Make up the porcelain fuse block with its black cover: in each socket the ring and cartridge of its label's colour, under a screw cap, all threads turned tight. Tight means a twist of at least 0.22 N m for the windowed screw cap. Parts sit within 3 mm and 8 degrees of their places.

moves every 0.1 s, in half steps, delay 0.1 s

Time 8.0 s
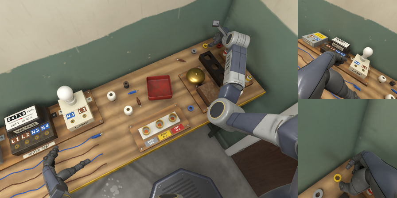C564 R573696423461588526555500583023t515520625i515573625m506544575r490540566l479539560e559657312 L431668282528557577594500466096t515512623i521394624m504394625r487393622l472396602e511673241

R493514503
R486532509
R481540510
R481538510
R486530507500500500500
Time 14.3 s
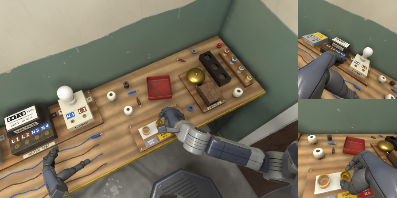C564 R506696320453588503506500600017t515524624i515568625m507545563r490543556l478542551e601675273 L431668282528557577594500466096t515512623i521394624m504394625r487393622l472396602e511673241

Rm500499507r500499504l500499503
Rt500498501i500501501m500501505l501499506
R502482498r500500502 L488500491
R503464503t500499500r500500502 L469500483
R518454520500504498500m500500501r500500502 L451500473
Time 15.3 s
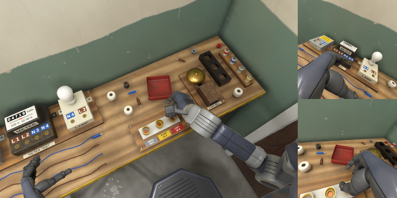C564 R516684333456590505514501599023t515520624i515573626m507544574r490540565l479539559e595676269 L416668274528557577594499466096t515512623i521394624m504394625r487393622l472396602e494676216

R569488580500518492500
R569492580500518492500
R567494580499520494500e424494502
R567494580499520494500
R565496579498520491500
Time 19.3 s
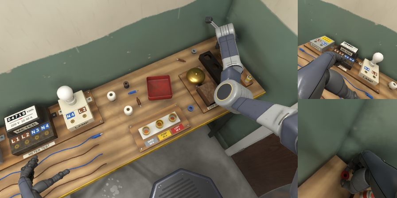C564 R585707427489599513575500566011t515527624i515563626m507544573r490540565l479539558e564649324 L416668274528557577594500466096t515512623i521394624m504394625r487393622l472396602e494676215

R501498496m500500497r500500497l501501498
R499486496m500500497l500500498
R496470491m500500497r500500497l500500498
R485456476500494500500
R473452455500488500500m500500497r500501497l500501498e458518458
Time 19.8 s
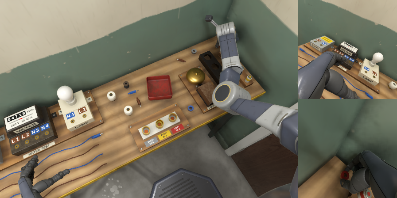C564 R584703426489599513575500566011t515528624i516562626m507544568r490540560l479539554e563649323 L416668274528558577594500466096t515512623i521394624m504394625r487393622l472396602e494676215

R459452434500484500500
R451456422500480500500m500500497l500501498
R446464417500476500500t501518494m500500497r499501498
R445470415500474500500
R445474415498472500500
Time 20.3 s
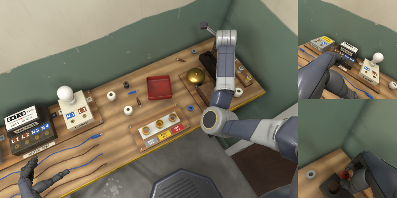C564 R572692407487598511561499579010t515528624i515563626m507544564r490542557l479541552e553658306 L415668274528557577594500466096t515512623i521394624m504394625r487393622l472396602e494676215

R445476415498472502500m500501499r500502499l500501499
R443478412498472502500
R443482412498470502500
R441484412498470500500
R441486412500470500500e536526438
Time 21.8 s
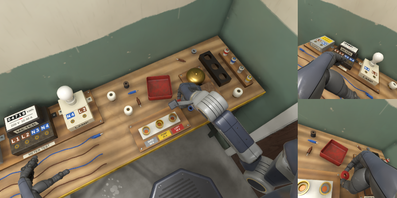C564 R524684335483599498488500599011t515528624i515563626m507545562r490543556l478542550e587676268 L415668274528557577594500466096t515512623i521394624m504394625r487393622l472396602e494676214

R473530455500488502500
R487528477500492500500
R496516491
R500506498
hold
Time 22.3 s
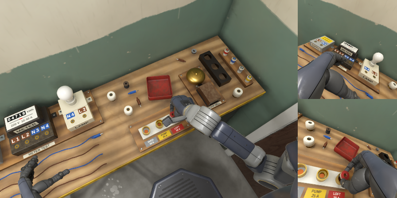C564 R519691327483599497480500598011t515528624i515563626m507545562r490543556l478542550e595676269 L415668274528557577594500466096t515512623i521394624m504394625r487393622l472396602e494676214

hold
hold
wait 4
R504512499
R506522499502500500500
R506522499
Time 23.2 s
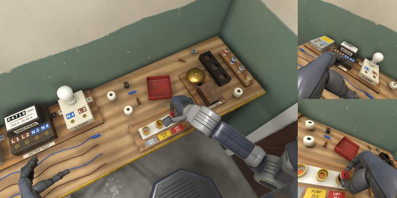C564 R519692327483599497480500598011t515528624i515563626m507545562r490543556l478542550e596676269 L415668274528557577594500466096t515512623i521394624m504394625r487393622l472396602e494676214

R502518498
hold
R502502498
hold
hold
R502502498t501509498i501491498
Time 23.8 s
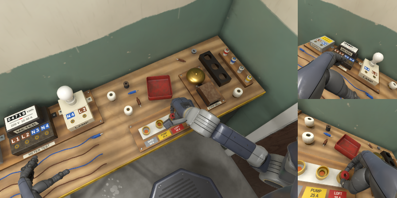C564 R520695327483599498480499598011t515528624i515562626m507545562r490543556l478542550e599675270 L415668274528557577594500466096t515512623i521394624m504394625r487393622l472396602e494676214

Rt500501500i500500501
Rt500499500i500502500
R502504498t500498500i500503500
Rt500497499i500504499
Rt500493500i500509500m500500502r500499502l500499501
Rt500493500i500510499m500499506r500496504l501498505
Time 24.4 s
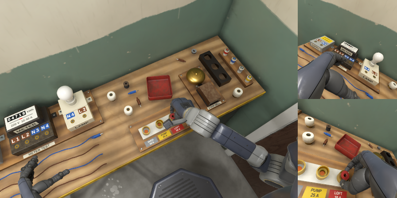C564 R520696327483599498480499598015t515525624i515565626m507545562r490543556l478542550e599675270 L415668274528557577594500466096t515512623i521394624m504394625r487393622l472396602e494676214

Rt500496501m499500507r500499505l500499504
R502496498i500502500m499500506r500499503l501498504
R502480498t500501500m499500506r500501504l501499504
R503462503m500499505r500500504l501499504
R515450528500504502500m500500502l500501503
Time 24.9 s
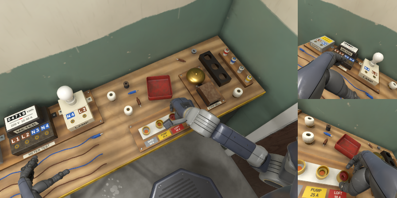C564 R520694327483599497480499598025t515519625i515574625m506544571r490541561l479539556e599676270 L415668274528557577594500466096t515512623i521394624m504394625r487393622l472396602e494676214

R526448552500508502500m500500502r500500502l500500502
R536458573499510504500m500500501
R543470587499514504500r500499501
R547480594499516506500r500499501e420494503
R547486594501516506500
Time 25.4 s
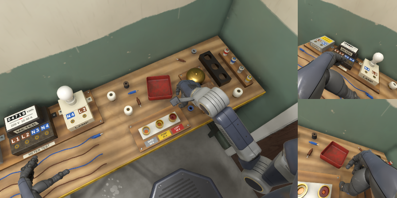C564 R526683343481598498488500599024t515520624i515574625m506544574r490541565l479539559e583676268 L415668274528557577594500466096t515512623i521394624m504394625r487393622l472396602e494676214

R547492594501516506500
R547496596501518504500
R547500596501518504500
R547502596503518507500
R545504595503520507500
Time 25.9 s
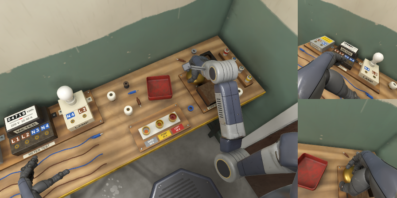C564 R538681369475597500503501600024t515520624i515574626m506544574r490540566l479539560e562671277 L415668274528557577594500466096t515512623i521394624m504394625r487393622l472396602e494676215

R545508595501520506500
R543512595503518505500
R543518595503518505500
R542522593503516505500
R538526592503516505500e494464568
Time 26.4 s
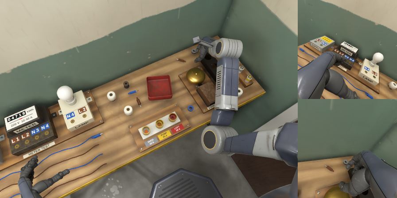C564 R550684396470595505520501598024t515520624i515574626m506544574r490540566l479539560e553663295 L415668274528557577594500466096t515512623i521394624m504394625r487393622l472396602e494676215

R532534582503514505500e500468559
R524540569503512503500
R513540544502508500500
R503534523502504500500
R499520506
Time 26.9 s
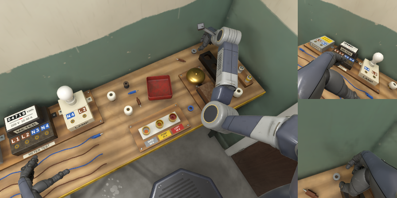C564 R557693416468594510531501595024t515520624i515574626m506544574r490540566l479539560e554656310 L416668274528557577594500466096t515512623i521394624m504394625r487393622l472396602e494676215

R498506500502502500500
hold
hold
hold
hold
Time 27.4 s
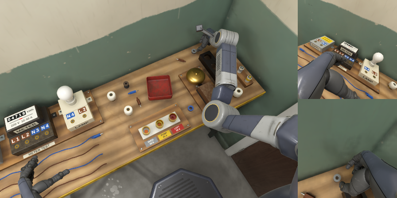C564 R557696418468594511532500595024t515520624i515574626m506544574r490540566l479539560e554656310 L416668274528557577594500466096t515512623i521394624m504394625r487393622l472396602e494676215

hold
R501500496
hold
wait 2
R494516501
R487532503
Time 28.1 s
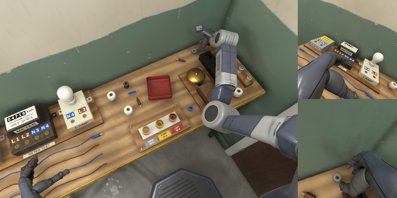C564 R556696418468594511532500595024t515520624i515574626m506544574r490540566l479539560e554656310 L416668274528557577594500466096t515512623i521394624m504394625r487393622l472396602e494676215

R485542503
R487540503
R491532502
R493522503500500500500t500503500i500496500
Rt500511500i500488500
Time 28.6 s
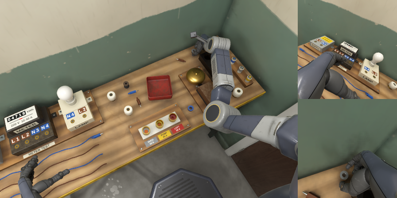C564 R553707419468594511532500595024t515520624i515574626m506544574r490540566l479539560e555657310 L415668274528557577594500466096t515512623i521394624m504394625r487393622l472396602e494676215

R500502498500498500500t500511500i500488500
R500500498500500500500t500508500i500494500
Rt500504499i501494498m500500499
Rt500510497i501489496m500500497r500500497l501501498
Rt501516495i502483494
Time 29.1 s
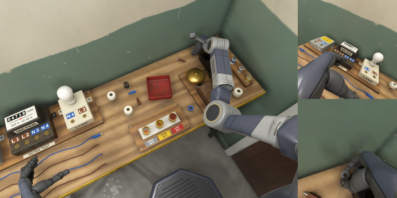C564 R552707419468594511532500595011t515528624i516565626m506544574r490540566l479539559e555657310 L415668274528557577594500466096t515512623i521394624m504394625r487393622l472396602e494676215

R502500498t501511497i501489497m500500497r500500497l501500497
Rt501509498i502492498m500500497r500500497l501500497
Rt500506499i501495499m500500497
Rm500500497r500500497l500500498
R500492498t500506498i500494498m500500497r500500497l500500498
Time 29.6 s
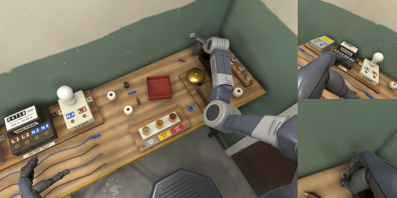C564 R552707419468594511532500595011t516528624i516564625m506544569r490540561l479539555e556657310 L415668274528557577594500466096t515512623i521394624m504394625r487393622l472396602e494676215

R499478496m500500497l500500498
R492464482
R479454463500496500500m500500497r500501499l500501499
R467452442500492500500t500507498i501493498m500501498l500501499
R459454426500490500500t501509498i502491498m500501498r499501499l500501499e482522441
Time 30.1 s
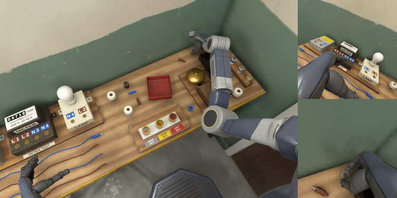C564 R549699413468594510530500595011t515528624i515564625m506544565r491540558l479540553e553658306 L416668274528558577594500466096t515512623i521394624m504394625r487393622l472396602e494676215

R453460414500488500500t501511497i502490497r499501499l500501499e488524432
R449466411500488502500t501512497i502488497l500501499
R448470409500488502500t501514496i501486496r500501499l500501499
R448474409498486500500t502516496i502485496r500501499
R448478409498484500500i502485495
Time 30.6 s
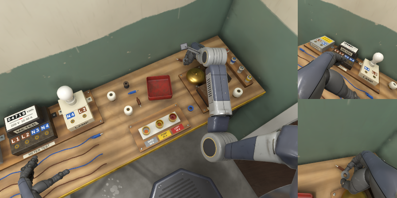C564 R536690390467594507520499598011t515529624i515564625m506545563r490542557l478542552e553665288 L415668274528557577594500466096t515512623i521394624m504394625r487393622l472396602e494676215

R448482407498484502500i503484495r500501499
R448482407498486502500t501515496
R446484407500486502500
R446486407500484502500e537516459
R446488407498484500500
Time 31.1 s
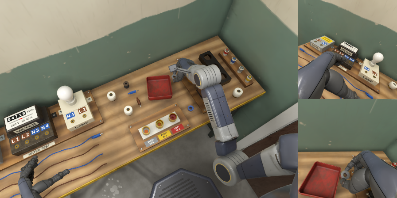C564 R521685365466594503506499600010t515529624i516564625m506545563r490543556l478542551e562672273 L415668274528557577594500466096t515512623i521394624m504394625r487393622l472396602e494676215

R446490409498484500500
R448494407500486502500
R448496407500486502500
R448498407498486500500
R448502407498486500500
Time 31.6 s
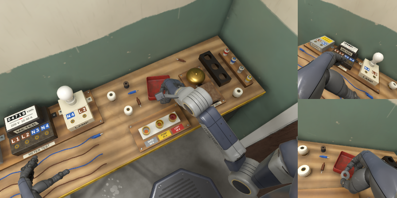C564 R507683339465594498492500600010t515529624i516564625m506545563r490543556l478542551e574675266 L415668274528557577594500466096t515512623i521394624m504394625r487393622l472396602e494676214

R446506407500486500500t501513496i501487496m500500499
R451512412500488500500t502515495i502485495
R457520423498490502500t502510497i501490497
R467528442498492502500t501508498i501492498
R481530465t501506499i501494499
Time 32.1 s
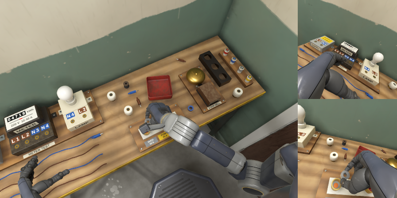C564 R493686316466594493482500598011t516529624i516564625m506545562r490543556l478542551e580676265 L415668274528557577594500466096t515512623i521394624m504394625r487393622l472396602e494676214

R493522484500498500500m500500501
Ri501493498
R504502499r500500501
hold
hold
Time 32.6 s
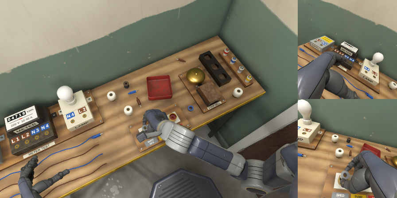C564 R492691313466594493480500598011t516528624i516564625m506545563r490543556l478542551e582676266 L415668274528557577594500466096t515512623i521394624m504394625r487393622l472396602e494676214

hold
hold
R504498501
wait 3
R504512499
R505524497502500498500
R505524497
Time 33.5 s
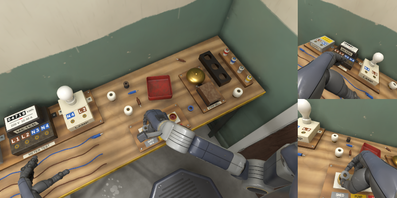C564 R492692313466594493480500598011t516528624i515564625m506545563r490543557l478542551e583676266 L415668274528557577594500466096t515512623i521394624m504394625r487393622l472396602e494676214

R502518498
R502510498
hold
Rt500508498i501493498
Ri501494498
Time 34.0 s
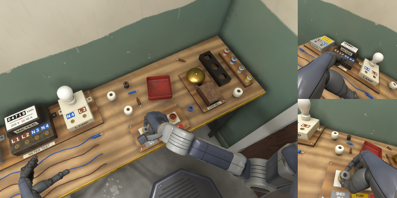C564 R492696313467594494480499598011t516528624i515564625m506545563r490543557l478542551e585676267 L415668274528557577594500466096t515512623i521394624m504394625r487393622l472396602e494676214

Rt500506499i501495499
R502500498t500502500i500498500
R502502498t500499500i500501500
Rt500497500i500502500
R502498500t500496500i500503500
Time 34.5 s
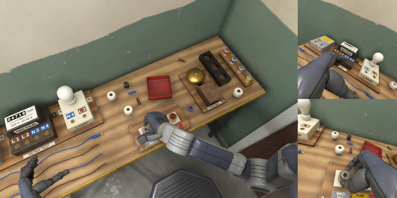C564 R492696313467594494480499598013t516527624i516565625m506545563r490543557l478542551e585676267 L415668274528557577594500466096t515512623i521394624m504394625r487393622l472396602e494676214

R502496500t500496500i500505500
R502492498t500496500i500507500m500499505r500500503l501498502
R504480499i500505500m500498507r500500504l500499503
R506468499m500498508r500499503l501498506
R510458500m500500506r500497504
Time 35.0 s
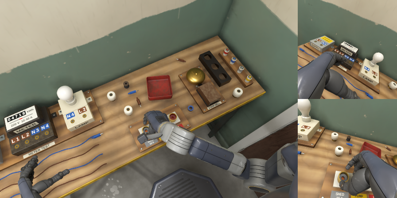C564 R492694313467594494480499598021t515522624i516572625m506544567r490542559l478540553e584676267 L415668274528557577594500466096t515512623i521394624m504394625r487393622l472396602e494676214

R510450500m500501504r500498504l500500503
R510456500r500499505l500500502e476496487
R508468500r500500502l500500502
R504484499i499500500m500500501r500500502
R504494501
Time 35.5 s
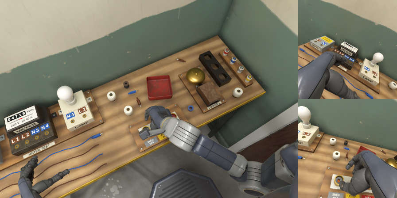C564 R494682313467594494480499598022t515522624i516573625m506544574r490540565l479539559e580676264 L415668274528557577594500466096t515512623i521394624m504394625r487393622l472396602e494676214

hold
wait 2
Rt499496501i501505501m499500504
Rt499486502i502514502m499504521
Rt500475501i505525501m498525543
Rt500472498i505523499m498549546
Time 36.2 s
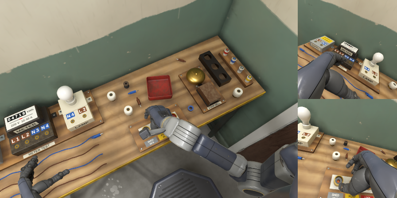C564 R494682313467594494480500598035t515513626i516582627m506544587r490540566l479539559e579675264 L415668274528557577594500466096t515512623i521394624m504394625r487393622l472396602e494676214

Rt500479497i506519497m500557529
Ri505509497m502535508
Rt500496499m502520500
Rm501508499
Ri500501500
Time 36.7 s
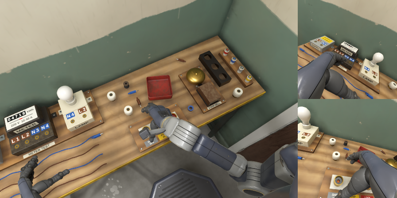C564 R494682313467594494480500598096t515488623i524605624m506603626r490540566l479539559e579676264 L415668274528557577594500466096t515512623i521394624m504394625r487393622l472396602e494676214

hold
R502496498t500503501i500494502m500497500
R502480500t500511501i500484501m500488500
R507462504i500486501m500488500
R528454520500508502500t500512500i500491499m500488500
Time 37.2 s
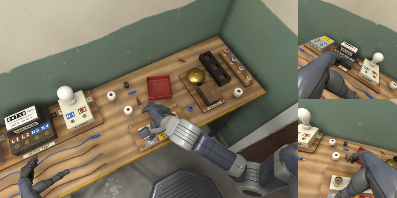C564 R495680314467594494480500598087t515495625i524595626m506599625r490540566l479539559e578675264 L415668274528557577594500466096t515512623i521394624m504394625r487393622l472396602e494676214

R553454540500518502500t500505500i500501500m500498500
R574466555500526502500i500499500m500498500
R585482563500532502500t500501500m500498500
R588494566500536502500i500498500
R586498565500536502500t500501500
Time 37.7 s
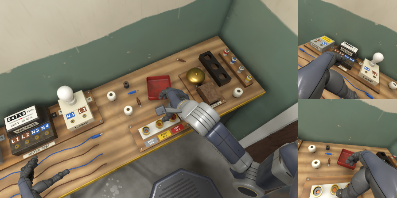C564 R511671327464593501502500600074t515502624i524590625m506591625r490540566l479539559e576675264 L415668274528557577594500466096t515512623i521394624m504394625r487393622l472396602e494676214

R585502563502536502500
R581504562502538502500
R579508562502538502500e496498499
R577510561502538502500
R575512559502538502500
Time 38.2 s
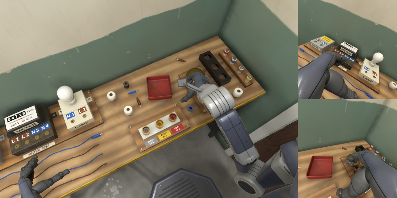C564 R533672346465593513536500593072t515503624i524590625m506590625r490540566l479539559e579676266 L415668274528557577594500466096t515512623i521394624m504394625r487393622l472396602e494676214

R577514559502538502500
R577516559502538500500
R577518561502538500500
R576522563502538502500
R576526563502538502500
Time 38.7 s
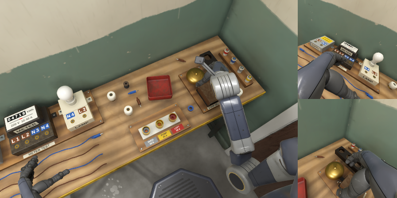C564 R553677363470592526566501575072t515503624i524590625m506590625r490540566l479539559e573675267 L415668274528557577594500466096t515512623i521394624m504394625r487393622l472396602e494676214

R576530565502536500500
R574536565504534501500
R567542561504532501500e458484534
R554544554502526500500
R533540538502518500500
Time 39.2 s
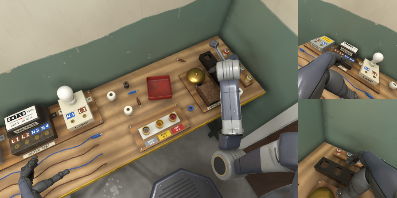C564 R571686380478591535585501552072t515503624i524590625m506590625r490540566l479539559e561671275 L415668274528557577594500466096t515512623i521394624m504394625r487393622l472396602e494676214

R516532522502510498500
R506518509502504498500
hold
R500500498
hold
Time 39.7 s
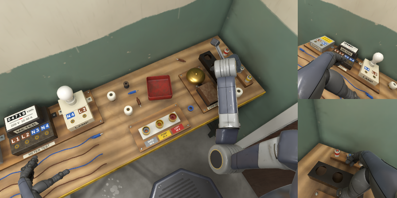C564 R576693386481591538590500544072t515503624i524590625m506590625r490540566l479539559e558670279 L416668274528557577594500466096t515512623i521394624m504394625r487393622l472396602e494676214

hold
hold
hold
R501498496
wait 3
R499516506
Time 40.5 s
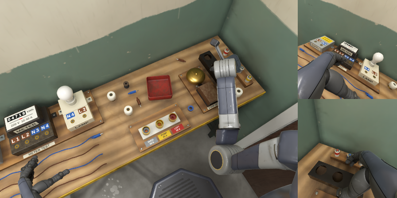C564 R575693386481591538590500544072t515503624i524590625m506590625r490540566l479539559e559670279 L415668274528557577594500466096t515512623i521394624m504394625r487393622l472396602e494676214

R495534513500502500500
R492542517
R492540517t500504500i500496500m501496500
R495532513t500512500i500488500m501488500
R498520508m500488500
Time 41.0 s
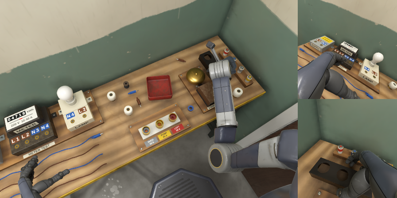C564 R574701389482591538590500544071t515504624i524589625m506590625r490540566l479539559e558670280 L415668274528557577594500466096t515512623i521394624m504394625r487393622l472396602e494676214

R499510504t500511500i500490500m500489500
R500504500500498502500t500505500i500499500m500498500
Rt501517498i499494499m500495498r500500497l500500498
R502502498500502500500t502528495i499489498m499490497l501500497
Rt502528495m499489497r500500497
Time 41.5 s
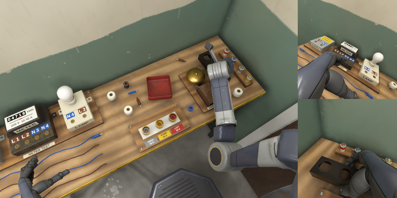C564 R573704390481591538590500544053t515512625i524580626m507580625r490540565l478539559e558670281 L415668274528557577594500466096t515512623i521394624m504394625r487393622l472396602e494676214

Rt502530494i499484498m499485497r500500497l501501498
Rr500500497l501500498
Rl500500498
R502498498r500500497l500500498
R502488498
